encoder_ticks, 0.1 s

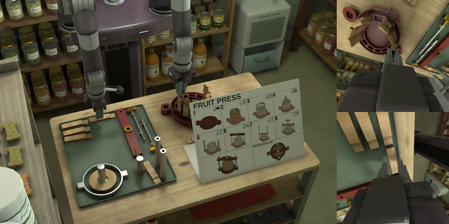R joints -1 40 31 101 1 20 90, 351 -182 939, -21 0 -98, -98 -1 21, 31. L joints -8 41 5 113 0 21 21, 426 137 1023, -1 0 -100, 23 -97 0, 7. Torso joints 859. Base. Camera 1648 -334 2173, -68 23 -69, 32 95 1
2034,2508,2398,3197,2059,2275,3069,31,1955,2511,2107,3339,2047,2287,2290,7,859,0,0,2048

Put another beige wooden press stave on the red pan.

2034,2514,2400,3193,2058,2271,3070,31,1955,2513,2108,3339,2047,2284,2290,0,858,0,0,2048
